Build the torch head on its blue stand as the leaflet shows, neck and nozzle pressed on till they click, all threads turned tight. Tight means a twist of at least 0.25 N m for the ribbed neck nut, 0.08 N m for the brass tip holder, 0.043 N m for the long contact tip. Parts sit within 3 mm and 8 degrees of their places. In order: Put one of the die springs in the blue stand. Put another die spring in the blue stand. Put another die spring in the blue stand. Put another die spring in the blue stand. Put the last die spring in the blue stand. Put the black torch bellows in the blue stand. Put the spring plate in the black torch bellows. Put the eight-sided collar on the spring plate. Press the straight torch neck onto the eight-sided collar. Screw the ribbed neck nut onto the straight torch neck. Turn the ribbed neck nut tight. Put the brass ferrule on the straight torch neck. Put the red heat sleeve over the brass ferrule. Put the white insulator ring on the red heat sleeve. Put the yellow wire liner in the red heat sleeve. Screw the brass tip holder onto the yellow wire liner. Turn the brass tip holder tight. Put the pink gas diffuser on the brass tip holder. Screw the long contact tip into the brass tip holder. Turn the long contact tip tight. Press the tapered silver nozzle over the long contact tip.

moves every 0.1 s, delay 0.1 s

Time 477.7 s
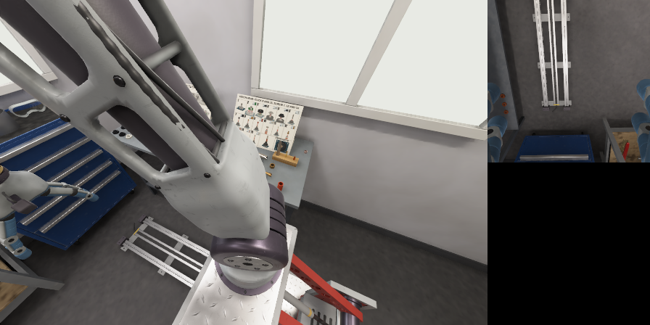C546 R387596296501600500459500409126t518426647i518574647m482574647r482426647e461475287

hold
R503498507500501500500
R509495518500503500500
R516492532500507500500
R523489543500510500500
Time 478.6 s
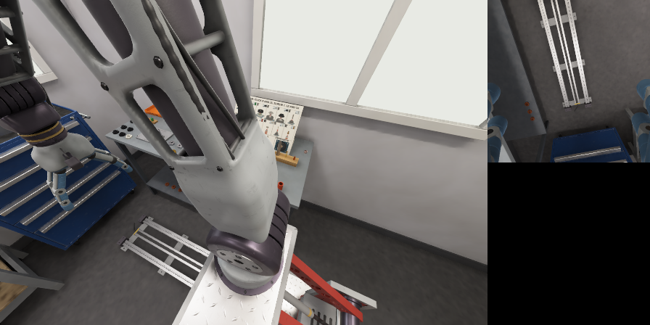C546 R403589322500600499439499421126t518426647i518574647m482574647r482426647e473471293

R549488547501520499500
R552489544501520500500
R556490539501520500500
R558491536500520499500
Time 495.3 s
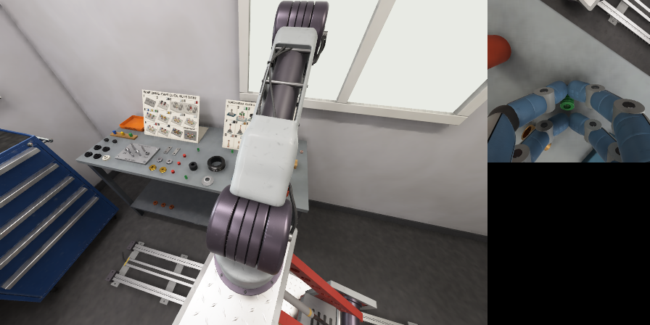C546 R532674371500600500406500467000t518492647i518506647m482506647r482493648e531516368

Rt500512494i500482491m500480490r500520490
Rt500513493i500480489m500478488r500522488
hold
Ri500481490
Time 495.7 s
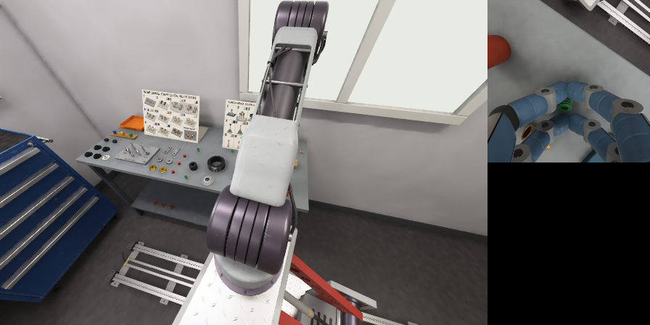C546 R532674371500600500406500467000t518494646i518504646m482505647r482494647e531516368

Rt500512494
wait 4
Rt500511494i500483490m500481489r500520489
Rt500503497i500494495m500492494r500509494
Rt500490500i500510500m500509499r500492499
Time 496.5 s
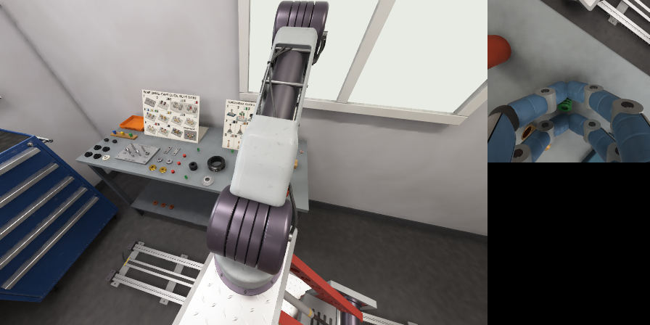C546 R532674371500600500406500467000t518494646i518504646m482505647r482494647e531516368

Rt500484501i500519501m500518500r500483500
Rr500483501
Rr500489501
hold
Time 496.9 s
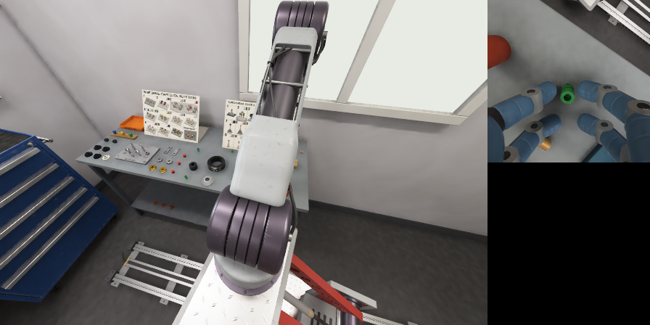C546 R532674371500600500406500467024t518479646i518519646m482519646r482481647e531516368

Ri500501500m500501500r500499500
Rt500501500
Ri500499500m500499500
Rr500501500
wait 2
R499500503
R498500506
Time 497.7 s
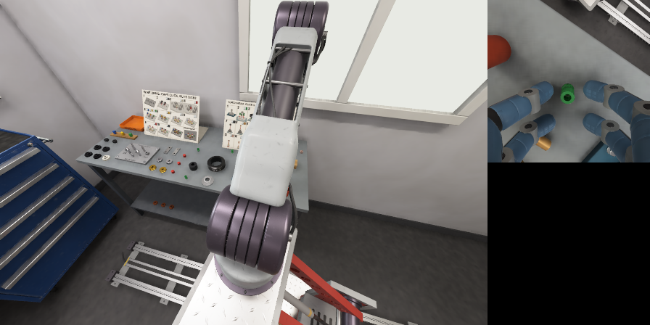C546 R532674371500600500406500467028t518478646i518522646m482522646r482478647e531516368

hold
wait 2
Rt500503500i500497500m500497500r500504500
Rt500505500i500495500m500496500r500505500
Rt500505500m500496500r500505500
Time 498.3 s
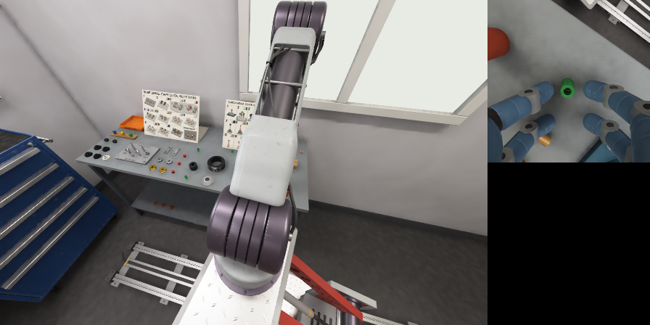C546 R532674373500600500406500467026t518479646i518521646m482521646r482479647e530516368

Rt500505500i500495500m500496500r500505500
Rt500505500i500495500m500496500r500505500
Rt500505500i500495500m500496500r500506500
Rt500505500i500495500m500496500r500506500
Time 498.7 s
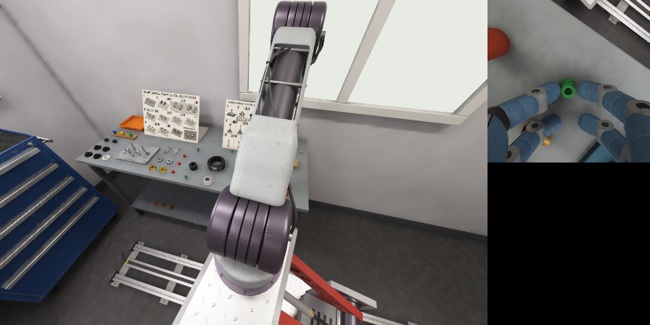C546 R532674373500600500406500467013t518486647i518515647m482516646r482486647e530516368

Rt500499500i500501500m500496500r500506500
Ri500500499m500496500r500506499
Rm500495500r500505499
Rm500495500
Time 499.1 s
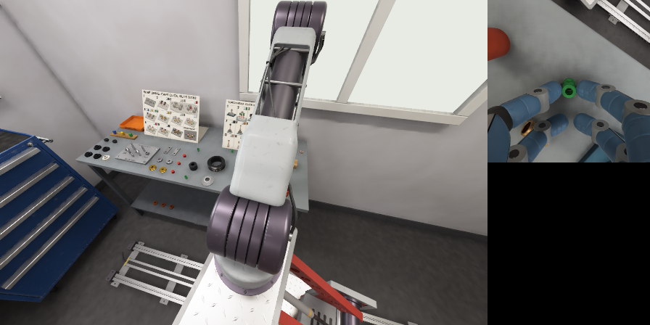C546 R532674373500600500406500467013t518486647i518515647m482512646r482492647e530516368

Rm500495500r500502500
Rt500501500m500495500
Rt500506498i500493498m500493497r500507497
Rt500512495i500485494m500486492r500515492
